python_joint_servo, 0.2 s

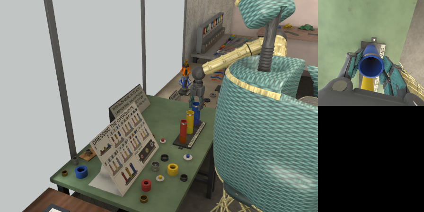R joints 127 75 28 115 -93 -63 125, 579 -499 143, 0 0 -100, -100 -2 0, 53. Torso joints 832. Base. Camera -237 1031 1064, 52 -71 -47, -81 -59 0
arm.servo_j([2.218, 1.306, 0.490, 2.009, -1.617, -1.097, 2.176])
arm.gripper.move(0.053)
torso.move(0.832)
base.move(0.000, 0.000, 0.000)

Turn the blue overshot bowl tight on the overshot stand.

arm.servo_j([2.214, 1.315, 0.501, 2.010, -1.617, -1.116, 2.232])
arm.gripper.move(0.044)
torso.move(0.830)
